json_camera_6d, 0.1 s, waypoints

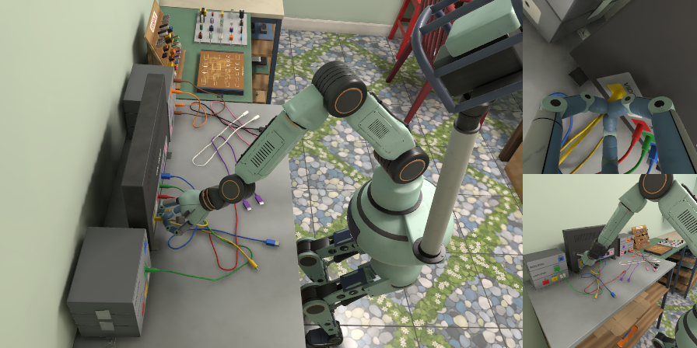R -269 124 1288, -83 36 43, -25 -92 29, 1, tips 0 -10 133, 4 2 129, -9 5 133. Base. Camera 1123, 9 -68 -73
{"arm": {"position": [-0.269, 0.124, 1.288], "rotation": [-0.496, -0.133, -0.858, -0.252, -0.924, 0.288], "gripper": 0.001, "thumb": [0.000, -0.010, 0.133], "index": [0.004, 0.002, 0.129], "middle": [-0.009, 0.005, 0.133]}, "base": [0.000, 0.000, 0.000]}

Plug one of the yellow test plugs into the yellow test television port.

{"arm": {"position": [-0.282, 0.123, 1.286], "rotation": [-0.491, -0.135, -0.861, -0.248, -0.925, 0.287], "gripper": 0.000, "thumb": [0.000, 0.004, 0.123], "index": [-0.008, -0.004, 0.119], "middle": [0.010, -0.006, 0.117]}, "base": [0.000, 0.000, 0.000]}
